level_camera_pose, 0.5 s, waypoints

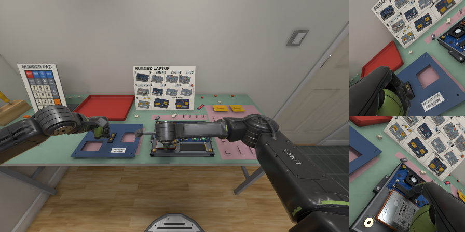R -41 500 357, 1 100 -1, 0 1 100, 66, tips 16 5 124, 24 86 125, 7 86 125, -10 42 56, -22 42 51. L -298 412 322, -2 100 -2, 0 -2 -100, 0, tips 21 -44 80, 17 -47 124, 6 -43 74, -10 -40 66, -22 -39 59. Base. Head 0 42. Camera 1321, 0 67 74, 100 0 0
R490625339501600499500501600066t500500500i500500500m500500500r500500500l500500500 L426603331498600498500498400000t500500500i500500500m500500500r500500500l500500500 B500500500 E500500

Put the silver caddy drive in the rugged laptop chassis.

R490626339501600500500500600051t501530496i499485499m500484497 L426603330i500499501r500501501l500500501
